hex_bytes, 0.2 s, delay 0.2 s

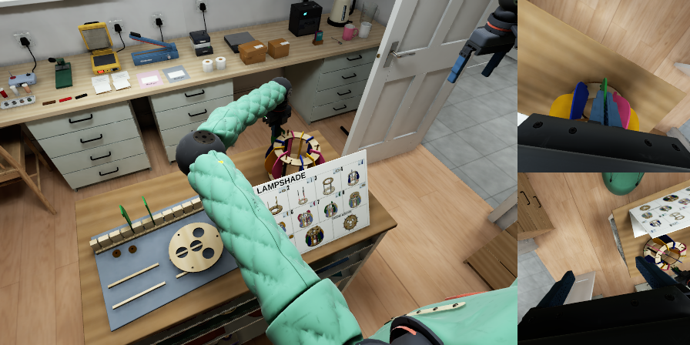R 602 434 746, 0 100 0, -95 0 -31, 110. L 96 830 928, 0 100 0, 78 0 63, 3. Base. Camera 970, 2 76 65, 100 -3 0

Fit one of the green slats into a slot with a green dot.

8008008008008008000007877FC82480580A800FFE800800800
